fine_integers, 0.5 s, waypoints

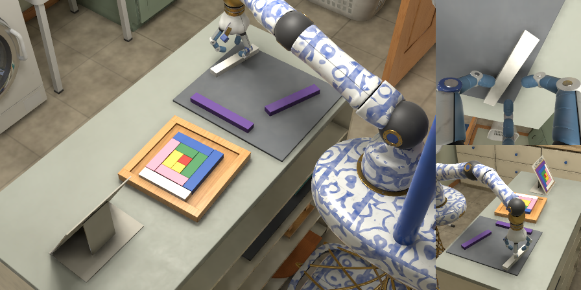R 671 -163 53, 0 0 -100, 98 -19 0, 48, tips 0 -32 133, 27 16 132, -27 16 133. Base. Camera -224 1037 1315, 41 -51 -75, -79 -62 -1
67135,-16294,5281,24270,19926,21,4779,0,-3244,13284,2730,1574,13227,-2743,1595,13256,0,0,0

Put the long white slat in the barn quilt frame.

67337,-16267,2348,24151,20011,242,4781,0,-3249,13277,2659,1572,13212,-2673,1592,13241,0,-1,-1
